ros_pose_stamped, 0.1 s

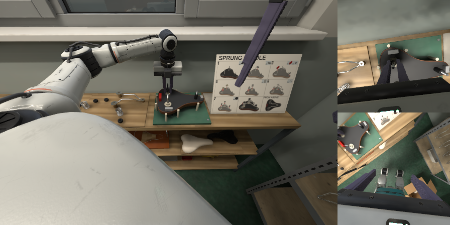R 372 10 353, 0 0 -100, 0 -100 0, 128. L 520 410 88, 10 10 -99, 68 -73 0, 20. Base. Camera 129 53 467, 51 46 -73, 67 -75 0
right_pose: {position: {x: 0.3720, y: 0.0099, z: 0.3526}, orientation: {x: -1.000, y: -0.001, z: 0.000, w: 0.000}}
right_gripper: {position: 0.1280}
left_pose: {position: {x: 0.5199, y: 0.4100, z: 0.0882}, orientation: {x: -0.927, y: -0.367, z: -0.067, w: 0.028}}
left_gripper: {position: 0.0200}
base: {forward: 0.0000, left: 0.0000, turn_left: 0.000}

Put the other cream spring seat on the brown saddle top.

right_pose: {position: {x: 0.3723, y: 0.0101, z: 0.3526}, orientation: {x: -1.000, y: -0.001, z: 0.000, w: 0.000}}
left_pose: {position: {x: 0.5201, y: 0.4101, z: 0.0873}, orientation: {x: -0.928, y: -0.367, z: -0.066, w: 0.028}}
left_gripper: {position: 0.0350}
